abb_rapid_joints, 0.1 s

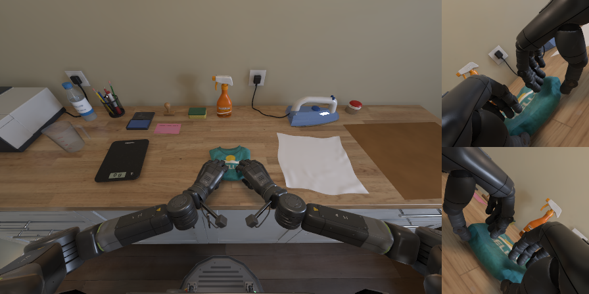R joints 29 50 -72 125 -29 -44 75, 409 -81 944, 55 24 -80, 68 42 59, 29, tips 15 25 124, 21 68 125, 4 69 125, -12 69 122, -27 71 109. L joints 27 33 -70 121 -27 -51 63, 409 -4 944, 55 -24 -80, -68 42 -60, 28, tips 15 -25 124, 21 -68 125, 4 -69 125, -13 -68 121, -28 -71 109. Torso joints 390. Base. Head 0 48. Camera 69 -1 1480, 67 0 -74, 0 -100 0
T_ROB_R: MoveAbsJ [29.1,50.3,-72.1,125.0,-28.9,-43.7,75.1], vmax, fine, tool0;
T_ROB_R: g_MoveTo 28.8;
T_ROB_R: Set_thumb [15.1,24.7,124.3];
T_ROB_R: Set_index [21.3,68.3,125.2];
T_ROB_R: Set_middle [3.9,68.7,125.0];
T_ROB_R: Set_ring [-12.3,68.6,121.6];
T_ROB_R: Set_little [-27.5,70.9,108.9];
T_ROB_L: MoveAbsJ [26.6,33.5,-70.2,120.7,-27.2,-51.4,63.3], vmax, fine, tool0;
T_ROB_L: g_MoveTo 28.3;
T_ROB_L: Set_thumb [14.7,-25.2,124.3];
T_ROB_L: Set_index [20.7,-68.2,125.1];
T_ROB_L: Set_middle [4.0,-68.6,125.2];
T_ROB_L: Set_ring [-12.8,-68.5,121.3];
T_ROB_L: Set_little [-27.7,-70.7,109.3];
Set_torso [389.8];
Set_base [0.0,0.0,0.0];
Set_head [-0.1,47.9];

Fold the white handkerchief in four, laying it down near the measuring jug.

T_ROB_R: MoveAbsJ [28.9,50.3,-72.2,125.4,-29.0,-44.0,75.0], vmax, fine, tool0;
T_ROB_R: g_MoveTo 28.6;
T_ROB_R: Set_thumb [15.0,24.9,124.3];
T_ROB_R: Set_index [21.3,68.1,125.2];
T_ROB_R: Set_middle [3.9,69.3,124.8];
T_ROB_R: Set_ring [-12.2,68.4,121.3];
T_ROB_R: Set_little [-27.4,71.1,108.8];
T_ROB_L: MoveAbsJ [26.7,33.6,-70.2,121.2,-26.4,-51.9,63.1], vmax, fine, tool0;
T_ROB_L: g_MoveTo 27.8;
T_ROB_L: Set_thumb [14.5,-24.9,123.9];
T_ROB_L: Set_index [20.7,-68.0,125.1];
T_ROB_L: Set_middle [4.1,-69.4,125.7];
T_ROB_L: Set_ring [-12.9,-68.6,121.2];
T_ROB_L: Set_little [-28.1,-71.2,109.1];
Set_base [0.0,-0.1,0.0];
Set_head [-0.3,47.8];
